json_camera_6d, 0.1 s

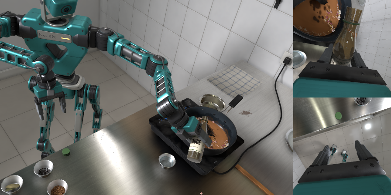R -377 61 1124, -1 86 50, -81 29 -51, 80. L 207 169 1055, 65 65 39, 62 -15 -77, 54. Camera 1838, 14 -75 -65
{"right": {"position": [-0.377, 0.061, 1.124], "rotation": [0.590, 0.413, -0.693, -0.807, 0.289, -0.515], "gripper": 0.080}, "left": {"position": [0.207, 0.169, 1.055], "rotation": [0.444, -0.743, 0.500, 0.617, -0.151, -0.772], "gripper": 0.054}}

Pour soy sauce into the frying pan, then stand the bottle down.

{"right": {"position": [-0.377, 0.061, 1.124], "rotation": [0.590, 0.413, -0.693, -0.807, 0.289, -0.515], "gripper": 0.080}, "left": {"position": [0.195, 0.168, 1.045], "rotation": [0.481, -0.740, 0.471, 0.568, -0.147, -0.810], "gripper": 0.049}}
